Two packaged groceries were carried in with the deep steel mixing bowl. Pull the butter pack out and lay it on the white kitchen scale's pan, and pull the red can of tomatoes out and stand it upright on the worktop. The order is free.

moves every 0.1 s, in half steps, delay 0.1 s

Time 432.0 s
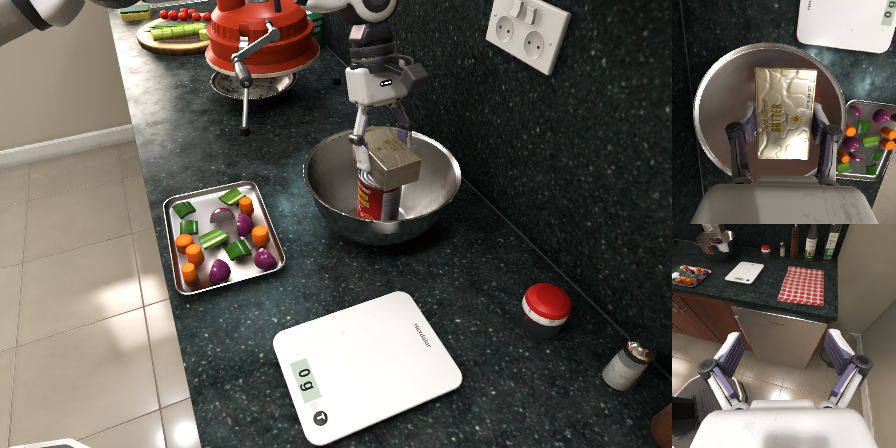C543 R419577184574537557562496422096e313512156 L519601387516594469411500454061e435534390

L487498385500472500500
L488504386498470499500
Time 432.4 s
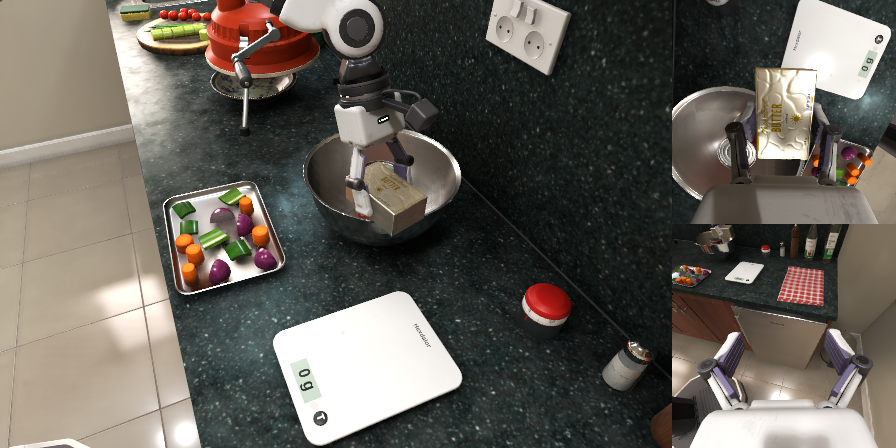C543 R419577184574537557562496422096e314512156 L517602364522594473422500438061e432521384

L486528392499472502500
L488542396499472502500
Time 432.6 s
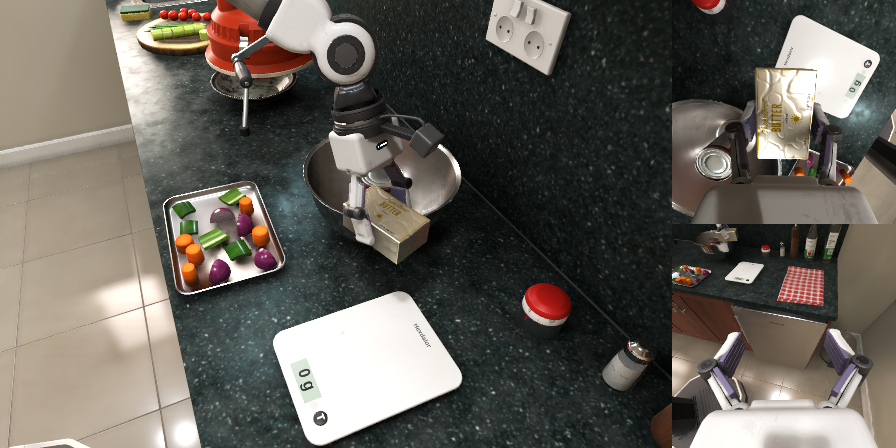C543 R419577184574537557562496422096e314512156 L517604353525594475428501430061e432518378

L490554404498472499500
L491570420498472499500
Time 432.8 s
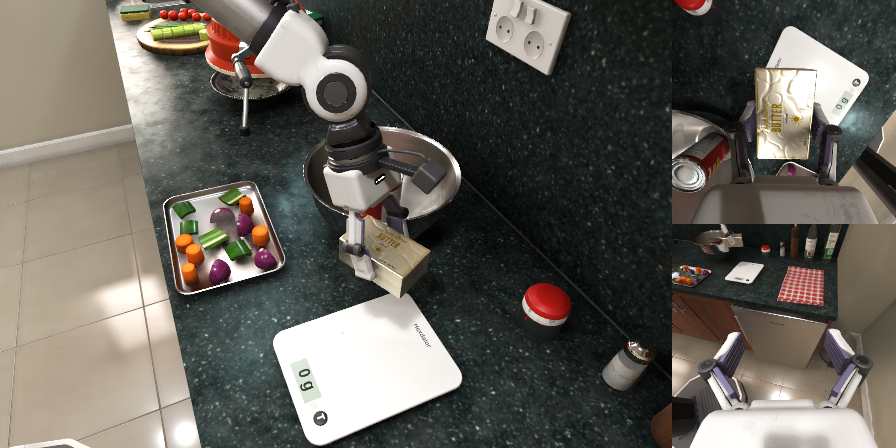C543 R419577184574537557562496422096e314512156 L516609343527594478435500424061e434516370

L491584437498476499500
L495588459497484500500
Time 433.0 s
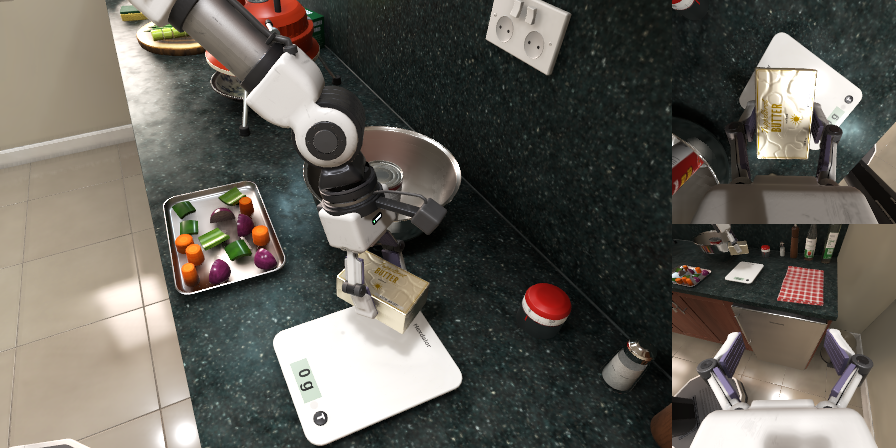C543 R419577183574536557562496422096e313512156 L515616335529594480443500418061e436517363

L496584478
L499568492500498500500
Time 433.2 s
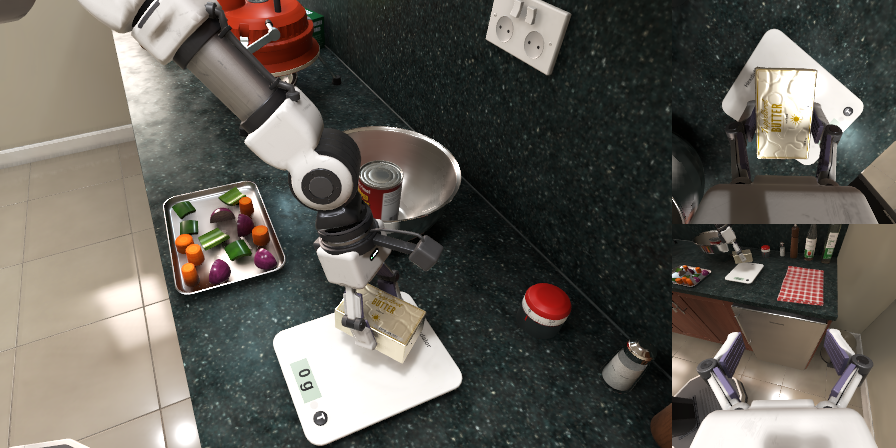C543 R419577183574536557562496422096e313512156 L515625331530594481446500416061e439521357

L497554500
L496536502
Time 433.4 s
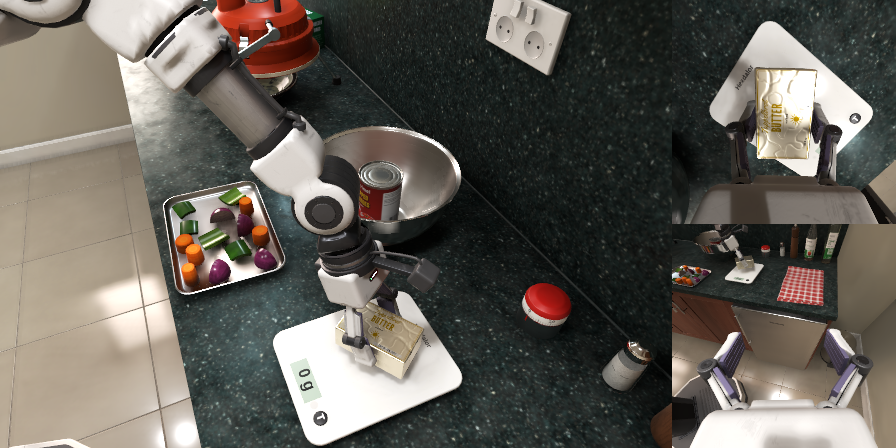C543 R419577184574536557562496422096e313512156 L515631330530594481447500415061e441525354

L496522502
L499508502
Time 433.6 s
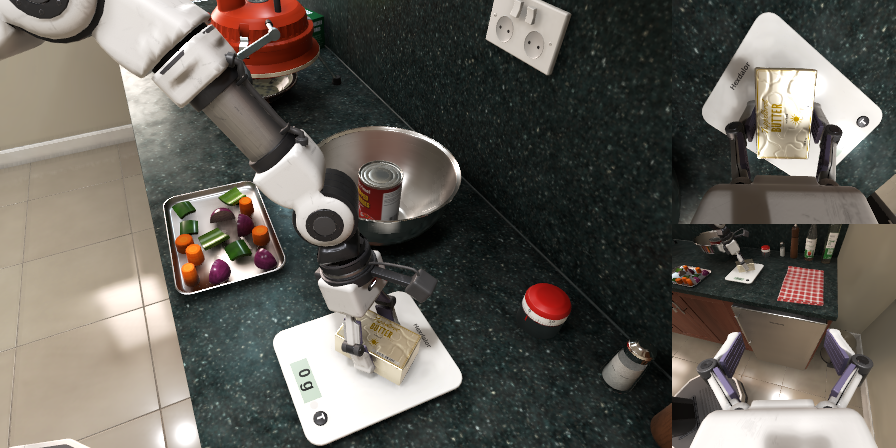C543 R419577184574536557562496422096e313512156 L514635331530594481447500415061e443528354

hold
hold
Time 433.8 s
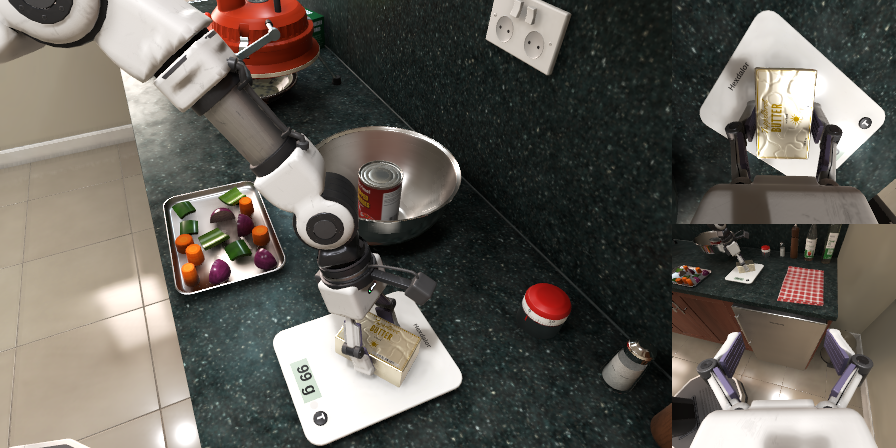C543 R418577184574536557562496422096e313512156 L515636331530594481447500415061e443529353

hold
hold
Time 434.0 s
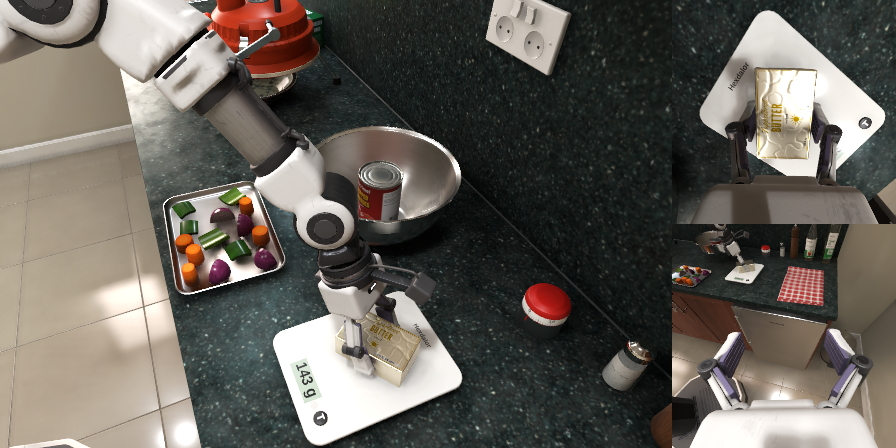C543 R418577183574536557562496422096e313512156 L515636331530594481447500415061e443529353

L497500500500500500535
hold
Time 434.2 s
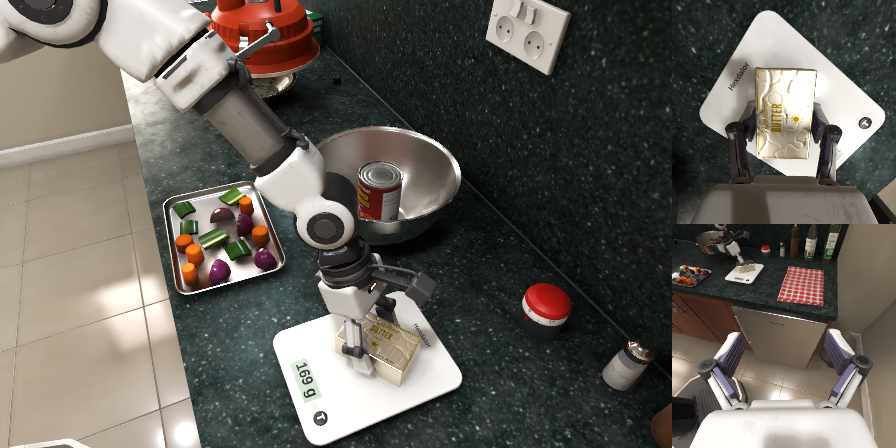C543 R418577183574536557562496422096e313512156 L515636331530594481447500415061e443529353

hold
hold
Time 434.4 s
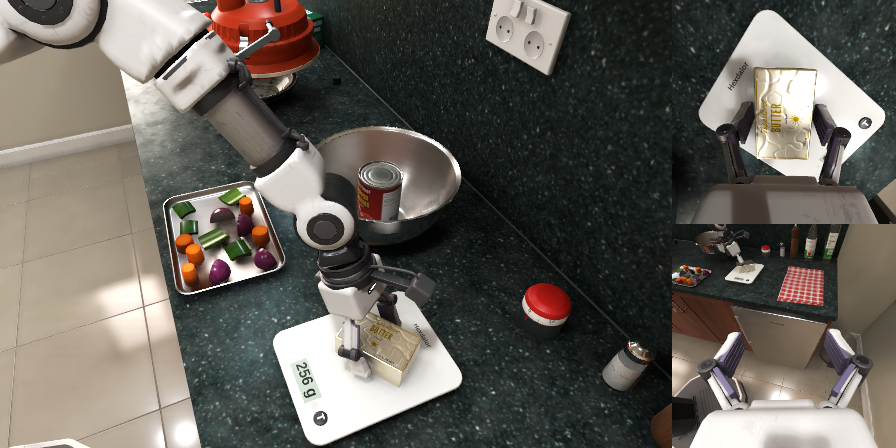C543 R418577183574536557562496422096e313512156 L515636330530594481447500415084e443529353

hold
hold
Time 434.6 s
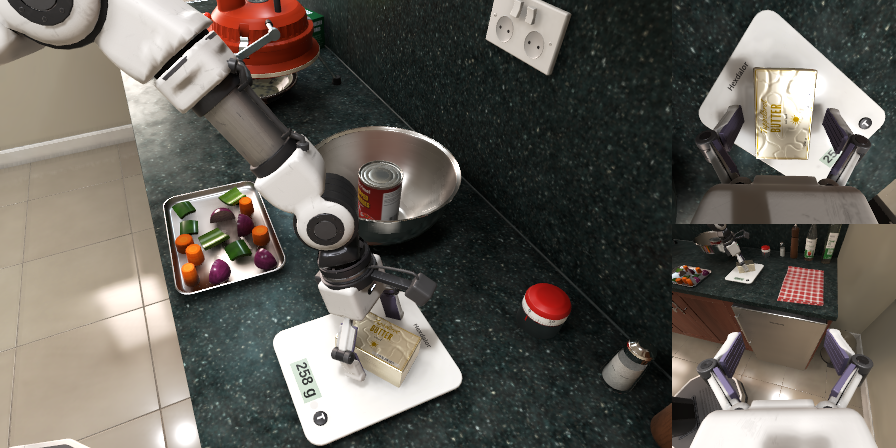C543 R419577183574536557562496422096e313512156 L515636330530594481447500415096e443529353

L498494503
L495474504
L491452506
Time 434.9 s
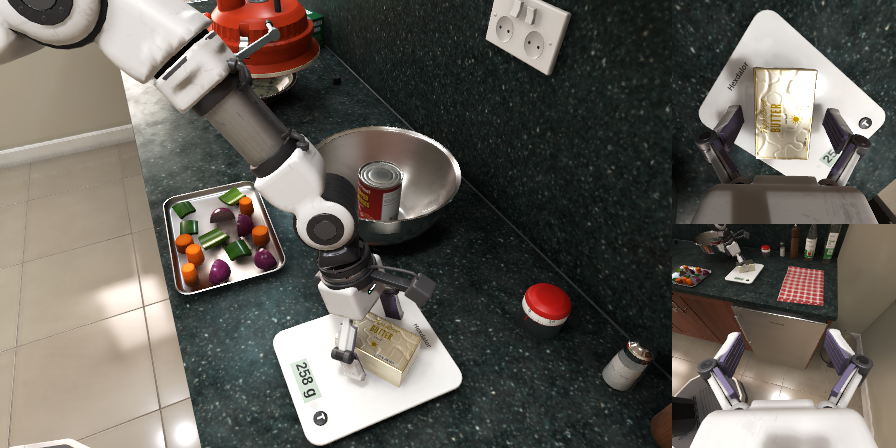C543 R419577183574536557562496422096e313512156 L515636330530594481447500415096e443529353

L487434508
L486430510
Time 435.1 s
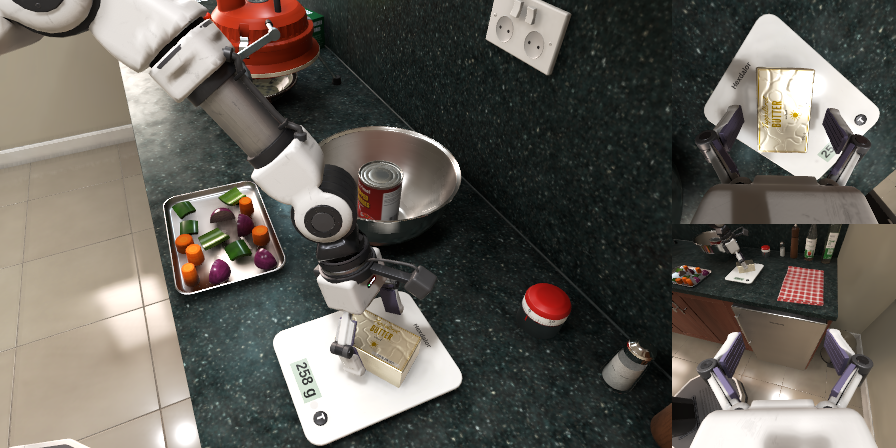C543 R419577183574536557562496422096e313512156 L514632331530594481447500415096e442526355

L490450507
hold
